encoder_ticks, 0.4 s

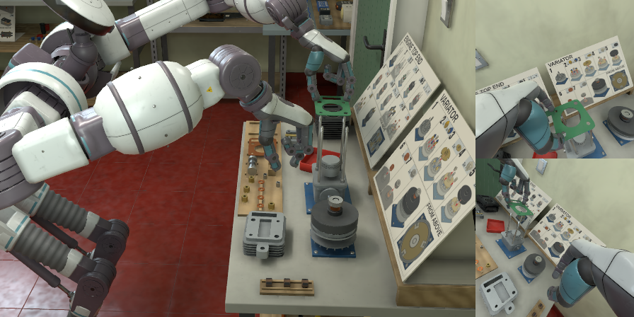R joints -6 106 61 101 102 -68 6, 720 -445 286, 0 0 -100, 94 34 0, 8, tips 21 38 153, 23 79 154, 9 54 93. L joints 148 24 -93 90 80 -71 75, 837 -92 285, -1 -24 -97, -100 0 1, 34, tips 22 -26 153, 22 -106 155, 9 -55 79. Torso joints 274. Base. Camera 686 -1513 896, -5 87 -49, 100 5 -1
1985,3259,2746,3199,3207,1271,2121,8,21,38,153,23,79,154,9,54,93,3737,2318,989,3074,2959,1240,2906,34,22,-26,153,22,-106,155,9,-55,79,274,0,0,2048

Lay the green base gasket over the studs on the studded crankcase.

1985,3258,2746,3199,3207,1271,2121,8,21,38,153,23,79,154,9,54,93,3725,2310,981,3075,2939,1254,2923,19,23,-34,151,22,-99,155,9,-55,79,274,0,0,2048
